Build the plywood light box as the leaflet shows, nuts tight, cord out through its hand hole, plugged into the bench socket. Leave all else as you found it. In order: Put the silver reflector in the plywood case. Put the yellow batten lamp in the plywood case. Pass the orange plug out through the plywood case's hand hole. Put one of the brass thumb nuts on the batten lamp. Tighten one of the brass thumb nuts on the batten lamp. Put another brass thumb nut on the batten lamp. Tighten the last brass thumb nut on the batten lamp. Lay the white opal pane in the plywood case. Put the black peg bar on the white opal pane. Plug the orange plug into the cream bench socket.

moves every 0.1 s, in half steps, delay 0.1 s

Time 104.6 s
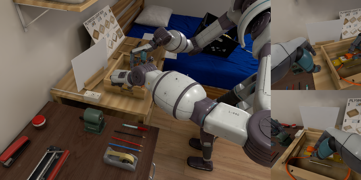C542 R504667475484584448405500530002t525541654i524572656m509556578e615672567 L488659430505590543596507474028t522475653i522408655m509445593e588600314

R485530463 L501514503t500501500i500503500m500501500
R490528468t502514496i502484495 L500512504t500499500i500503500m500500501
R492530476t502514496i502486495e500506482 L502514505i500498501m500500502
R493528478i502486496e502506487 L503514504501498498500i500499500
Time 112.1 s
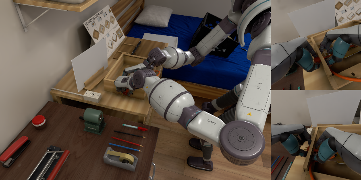C542 R494681450477576440407500536018t521530652i523583655m509554588e615679544 L491681442504596529594506466010t522465653i524425655m509444578e584623325

Rt501515498i502488497m500500499
Rt502522495i503481494m500500496
R501500503i502485495m500500496
R504496518t500507498i500495499m500500496
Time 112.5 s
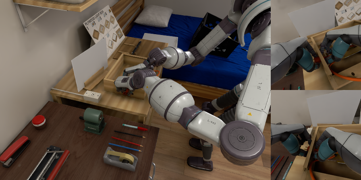C542 R495681450477576440407500536001t522542651i525573652m509554588e615679544 L491681442504596529594506466010t522465653i524425655m509444578e584623325

R509488536t500499500i499503501m500500496
R508468542t499492502i498509503m500500496e500490536
R506450537m500500499
R502436530t500492502i499507502m500500505
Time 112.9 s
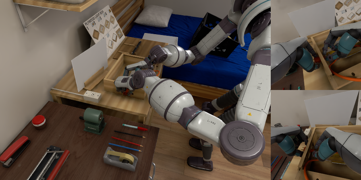C542 R496676456476576440407500536006t522539652i523578654m509554583e615677551 L491681442504596529594506466010t522465653i524425655m509444578e584623325

R502430528e471478526
R501424530i500501500e455460553
R501430530m500500503e457458552
R502456519m499500503e486490506
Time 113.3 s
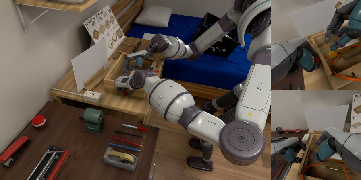C542 R497661463476576440407500536014t522534653i523582655m509554589e608671559 L491681441504596529594506466010t522465653i524425655m509444578e584623325

Re514522460
R501502498m500500503e528536436
Re529534430
Re528532427
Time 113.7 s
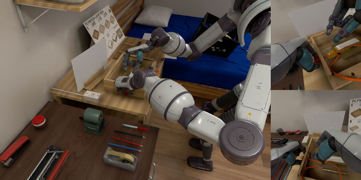C542 R497658464477576440407500536014t522534653i523582655m509554592e613677548 L491681441504596529594506466010t522465653i524425655m509444578e584623325

Re529530425
Re528524424
Re527520422
Re526518419
